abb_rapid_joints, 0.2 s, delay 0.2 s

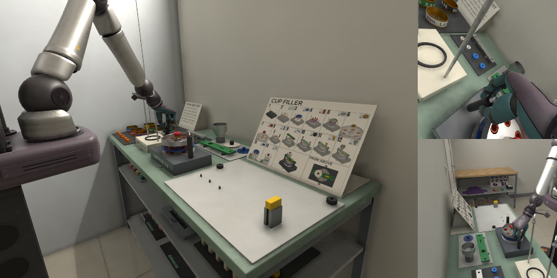R joints -25 35 -2 111 -119 7 126, 535 200 131, 2 -2 -100, 97 25 1, 13, tips 15 32 124, 24 59 125, 6 61 125, -10 43 56, -22 41 51. Torso joints 687. Base. Camera -37 -737 382, 64 71 -28, 73 -68 -5
MoveAbsJ [-25.5,35.2,-1.9,111.0,-118.9,7.1,126.3], vmax, fine, tool0;
g_MoveTo 13.0;
Set_thumb [14.8,31.8,124.3];
Set_index [24.1,58.6,125.3];
Set_middle [5.7,61.0,124.9];
Set_ring [-10.5,42.7,56.0];
Set_little [-21.8,41.5,50.9];
Set_torso [686.8];
Set_base [0.0,0.0,0.0];

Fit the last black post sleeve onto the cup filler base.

MoveAbsJ [-29.4,34.0,-6.8,110.9,-115.9,4.4,124.7], vmax, fine, tool0;
g_MoveTo 18.3;
Set_thumb [14.8,28.1,124.7];
Set_index [24.2,62.0,125.6];
Set_middle [5.9,64.5,125.2];
Set_ring [-10.7,43.0,55.8];
Set_little [-21.1,40.6,51.8];
